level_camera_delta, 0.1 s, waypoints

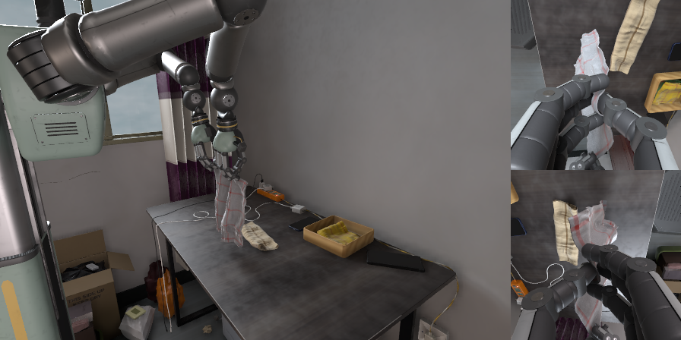R -80 212 842, 2 97 22, -82 14 -55, 0, tips 0 -9 145, 23 -4 145, 0 8 149, -23 -5 144. L -159 210 968, 21 98 -8, 83 -13 54, 0, tips 0 7 146, 23 4 144, 0 -9 149, -23 5 145. Base. Camera 1255, -1 23 97, 100 4 0

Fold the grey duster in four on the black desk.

R502500496496501498500t500507497i500501500m500487495r500501500 L500500500499500500501t500488495i500500501m500511496r500500500 B501500500
